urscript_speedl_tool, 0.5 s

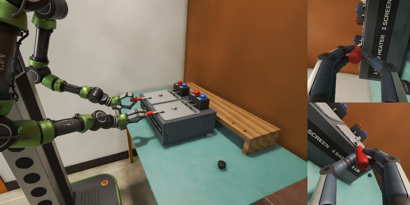R -61 414 726, 94 -6 33, 15 -81 -57, 10, tips 0 -12 143, 12 16 145, -12 15 146. L -130 415 917, 99 -10 8, 10 99 2, 11, tips 0 12 143, 12 -17 146, -12 -15 146. Base. Camera 1321, -1 43 90, 100 3 0

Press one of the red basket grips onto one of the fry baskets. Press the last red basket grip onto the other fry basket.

speedl(in_tool([0.000, -0.002, -0.001, 0.00, 0.00, 0.00]), a=5) # right
rq_move(255) # right
set_thumb([0.000, 0.000, 0.000]) # right
set_index([0.000, 0.000, 0.000]) # right
set_middle([0.000, 0.000, 0.000]) # right
speedl(in_tool([0.000, 0.000, -0.001, 0.00, 0.00, 0.00]), a=5) # left
rq_move(255) # left
set_thumb([0.000, 0.000, 0.000]) # left
set_index([0.000, 0.000, 0.000]) # left
set_middle([0.000, 0.000, 0.000]) # left
set_base([-0.003, 0.000, 0.000])
